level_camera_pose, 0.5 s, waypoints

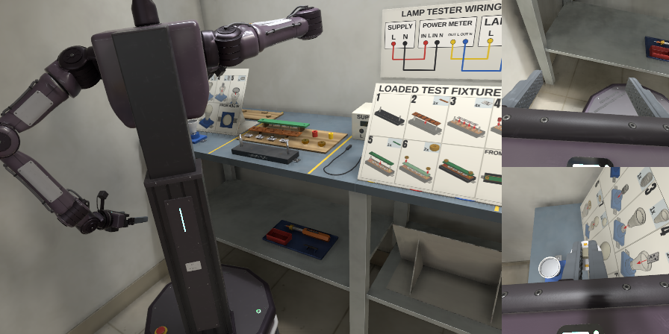R -235 297 1593, -61 63 47, 61 0 79, 8. L -535 695 1164, 40 47 78, 89 0 -46, 110. Base. Camera 1347, -5 42 91, 99 12 0
R441574648439563547561500579008 L366674541540547578589500454110 B500500500

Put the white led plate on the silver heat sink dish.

R430598633439565545560500580000
